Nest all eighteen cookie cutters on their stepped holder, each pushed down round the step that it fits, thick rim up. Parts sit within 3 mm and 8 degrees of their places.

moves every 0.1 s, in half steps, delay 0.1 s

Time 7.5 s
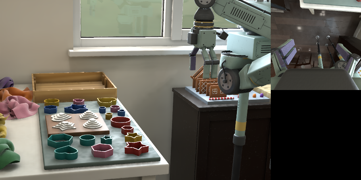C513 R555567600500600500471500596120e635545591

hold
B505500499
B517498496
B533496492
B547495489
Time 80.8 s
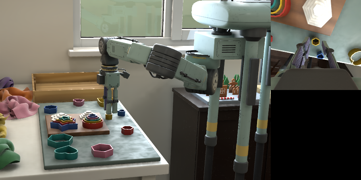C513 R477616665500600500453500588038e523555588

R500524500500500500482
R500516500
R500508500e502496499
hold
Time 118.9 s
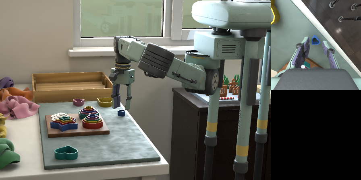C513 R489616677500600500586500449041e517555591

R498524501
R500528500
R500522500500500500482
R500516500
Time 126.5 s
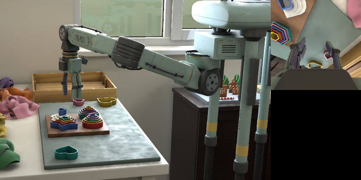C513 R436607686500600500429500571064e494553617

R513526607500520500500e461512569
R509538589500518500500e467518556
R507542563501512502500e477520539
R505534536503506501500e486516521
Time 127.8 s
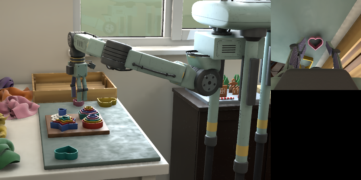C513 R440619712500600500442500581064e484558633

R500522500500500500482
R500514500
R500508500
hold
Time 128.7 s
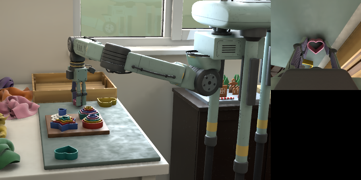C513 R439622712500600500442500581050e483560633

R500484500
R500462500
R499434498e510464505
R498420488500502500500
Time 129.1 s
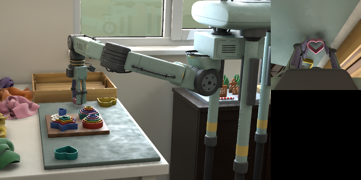C513 R439619712500600501442499581050e484559633

R495432464500506500500
R492460435499512498500
R486486408499516498500
R484496394500518500500e531506432
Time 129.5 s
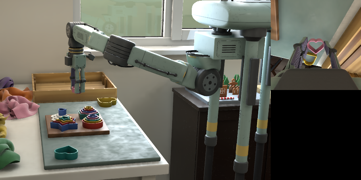C513 R439606705500600501446499584050e487553629

R484502388498520501500e535504432
R484500383498520501500e538506434
R485500385499520498500e537512438
R485500385499520498500e537512444
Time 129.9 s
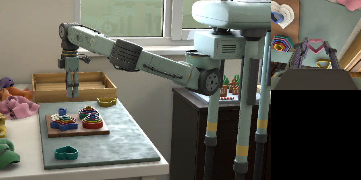C513 R435605683500600500458500591050e494555615

R484504388498520501500e536512449
R485506392498518501500e536514453
R487506412498516501500e528514464
R491508432500512500500e519510475
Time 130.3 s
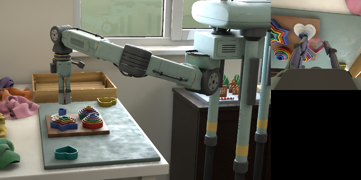C513 R432606660500600500471500596050e501558604

R494506462
R497504484500502500500
hold
hold
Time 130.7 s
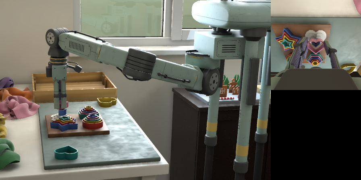C513 R430607650500600501476499597050e504559600

hold
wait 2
R501506502
R501514502
R501522502
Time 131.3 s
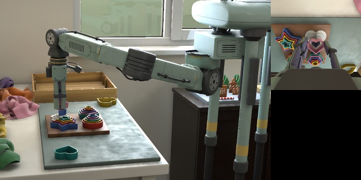C513 R430608651500600501476500597050e504559600

R500524500
R500524500
R500522500
R500518500
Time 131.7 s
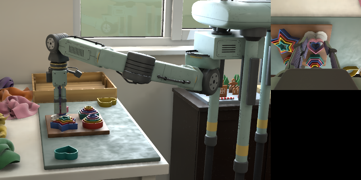C513 R430613651500600500476500597050e504563599

R500514500
R500512500
R500510500
hold
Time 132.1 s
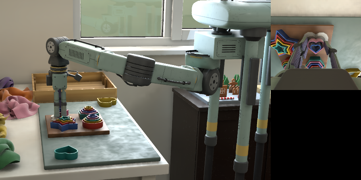C513 R430615651500600500476500597050e504564599

R500504500
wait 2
R500502500500500500510
R500500500
hold
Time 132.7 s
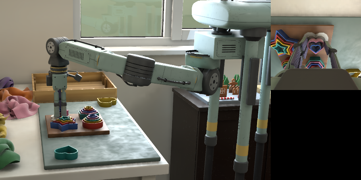C513 R430616651500600500476500597053e504564599

hold
hold
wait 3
R500484500
R500468500
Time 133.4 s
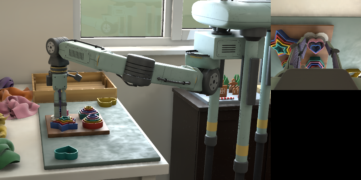C513 R430615651500600500476500597061e504564599

R501458497e506474505
R503462491
R508476466500494500500
R515490441500490500515
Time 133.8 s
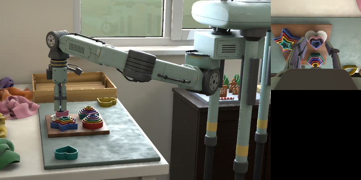C513 R430608650500600500476500597061e505560599

R522498418500484500500e546500460
R524500404500482500500e554498458
R526500397500482500500e556500459
R526500397499482498500e556502464
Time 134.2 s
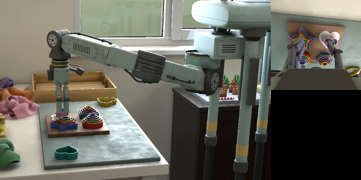C513 R434607635500600500467500594075e513560592

R528500395499482498500e554504466
R528500395500482500500e551504469
R528500395500482500500e552506471
R528500395500482500500e547502477
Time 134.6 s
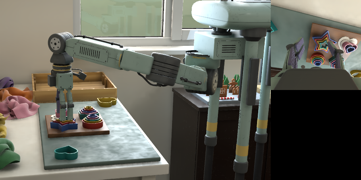C513 R440607611500600501454499589076e527561583

R527502399497482499500e540504481
R528504395497480499500e541504483
R526514397500482500500e537508484
R527526399500482500500
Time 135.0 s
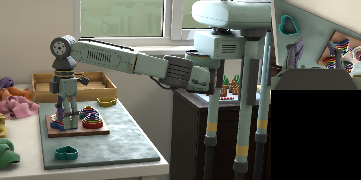C513 R445607592500600500444500583076e533562580

R526538404500482500500
R523542413498484501500
R516532443498490501500
R509520468e507506496
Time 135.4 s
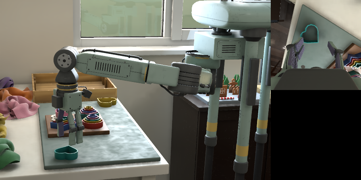C513 R450614572500600501434499575076e539566577

Re500496500
hold
hold
R500500500500498500500
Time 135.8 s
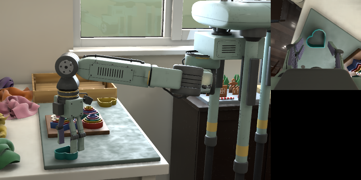C513 R451617568500600500433500574076e540567577

hold
hold
hold
R498510501
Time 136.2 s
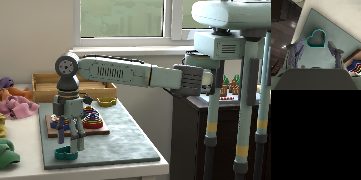C513 R451617568500600500432500573076e540567576

R498522501
R498528501
R500524500500500500482
R500514500
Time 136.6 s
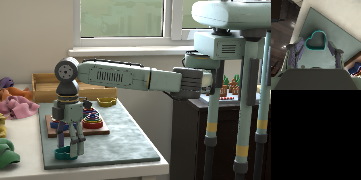C513 R451621568500600500432500573076e540569576

R500508500
hold
hold
R500484500
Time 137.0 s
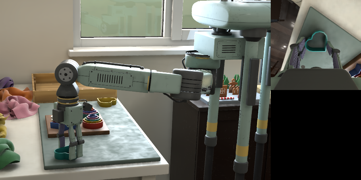C513 R451622568500600500432500573063e540570576

R500464500500500500494
R499434503e494464508
R497420511500504500500e493454513
R491432538500518500500
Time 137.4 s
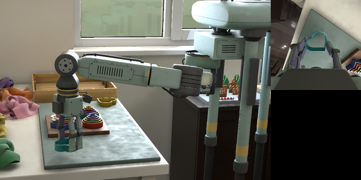C513 R450610569500600500433500574062e540564577

R485462566499530498500
R476484591499542498500
R472494610500550500500e468496512
R469500616500554500500e465494515
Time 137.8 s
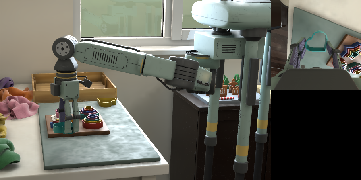C513 R447605583500600500451500587062e537562579

R470500618502556499500e457498518
R471500616502554499500e453502519
R471500616502552499500e448504522
R471500616500552500500e444502528
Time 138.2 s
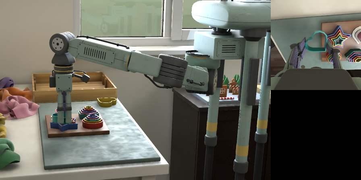C513 R441605607500600500488500599062e528561583

R471502616500554500500e439502534
R469504616502554499500e439502538
R471504614502552499500
R472506605501548502500
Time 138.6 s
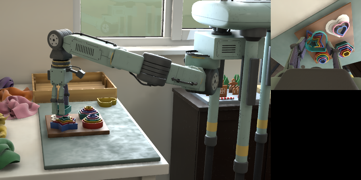C513 R436606631501600500526500597062e516561590

R477508593501544502500
R483506566502532499500e465504530
R491504538502518499500
R496500514
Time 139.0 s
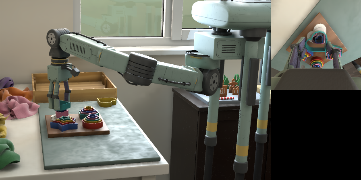C513 R432607648501600500551500586062e505563598

R499500504
hold
hold
hold
R499506498
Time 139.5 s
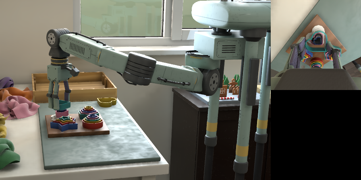C513 R431607649501600500552499585062e504563599

R499514498
R502524499
R500528500
R500530500
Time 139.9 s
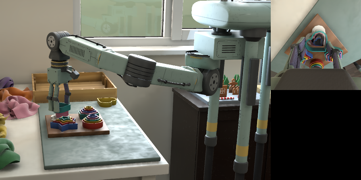C513 R432611649501600500552499585062e504564598

R500526500
R500520500
R500514500
R500512500
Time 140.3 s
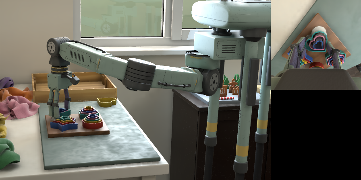C513 R431615649501600500552499585062e504567597

R500510500
hold
hold
R500502500500498500510
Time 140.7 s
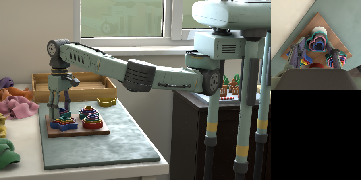C513 R431617649500600500552500585062e504568597

R500500500
R500498500500500500500
hold
hold
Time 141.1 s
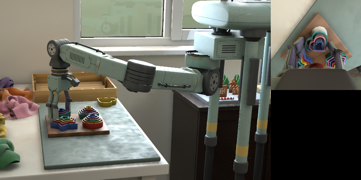C513 R431617649500600500552500586073e504568597

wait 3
R500482500e499482504
R500464500
R501454502
R504460505500498500500
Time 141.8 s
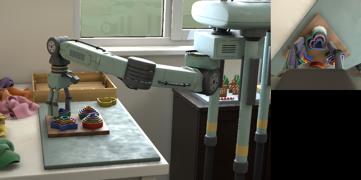C513 R431613649500600500552500586073e504566597

R511472522500492500500
R524488543500486500521
R538500568500478500500e495484510
R548502588500470500500e492480515
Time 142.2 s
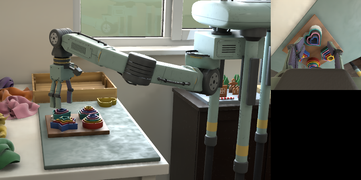C513 R435607655500600500545500589074e504562599

R553500596500466500500e486478523
R555500600501466497500e480482529
R555500600501466497500e477478534
R556500600502466499500
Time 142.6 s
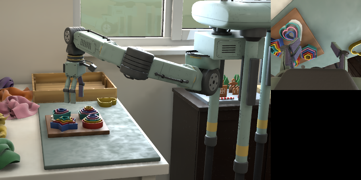C513 R444607672500600500526500597094e502559603

R556500600500466500500
R557502602500466500500
R555514600502466499500
R553526596502466499500e460512552
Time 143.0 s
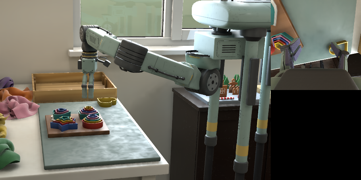C513 R456608693500600499502501600094e496554612

R550536591502468499500e459520555
R545542584502472499500
R531532557502480499500
R516518531502490499500
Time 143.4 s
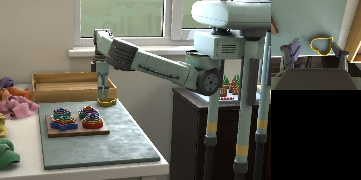C513 R467615711500600500479500598094e489556624

R506508511
R501504504500498500500
R500500500
hold
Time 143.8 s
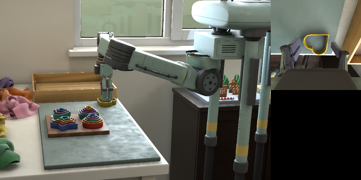C513 R469617715500600500475500597094e487556627

hold
hold
R500512500
R500526500
R500530500
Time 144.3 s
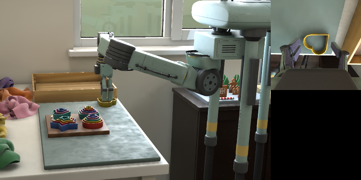C513 R469618715500600500474500597094e487556627

R500524500500500500482
R502514499
R500508500
hold
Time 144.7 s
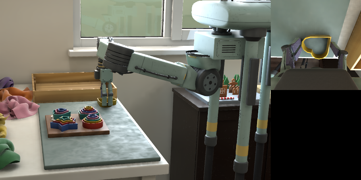C513 R469623715500600500474500597087e486559627

hold
R500484500
R499464498500500500494
R499436496500504500500e512468498
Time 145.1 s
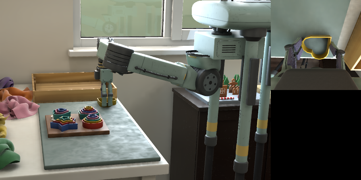C513 R469622715500600500474500597081e486559627

R496420493500508500500e515464495
R486434477500524500500e513482488
R475462460500544500500e511506474
R462486441500562500500e511526461
